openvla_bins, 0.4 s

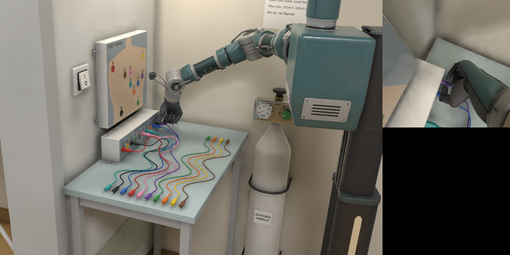R -123 -7 1755, -45 88 14, 34 2 94, 11, tips 17 28 107, 18 65 108, 7 44 73, -10 41 62, -21 39 57. Base. Camera 656, 4 -93 -36

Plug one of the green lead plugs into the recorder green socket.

140 113 124 129 134 129 27 128 128 128 128 128 128 128 128 128 128 128 129 129 128 130 128 128 128
